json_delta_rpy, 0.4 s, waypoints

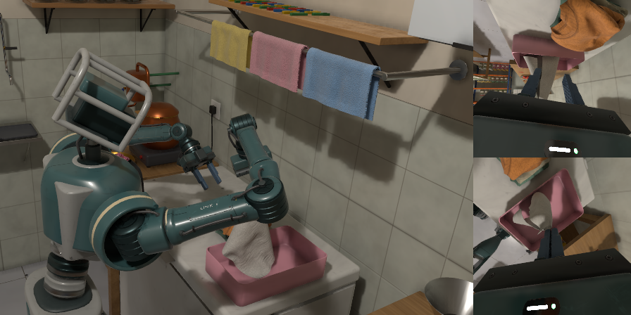R 476 -106 296, 33 -5 -94, 89 -32 32, 1. L 461 142 204, 21 -73 -65, 98 12 18, 44. Base. Camera -287 -1135 927, 51 77 -39, 85 -52 8

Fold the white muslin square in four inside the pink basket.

{"right": {"position": {"x": 3.1, "y": 16.0, "z": 41.5}, "rotation": {"roll": 0.2, "pitch": -5.6, "yaw": 0.1}, "grip": 0.02}, "left": {"position": {"x": -7.3, "y": -4.9, "z": -6.1}, "rotation": {"roll": -2.7, "pitch": 3.5, "yaw": 4.1}, "grip": 0.37}}
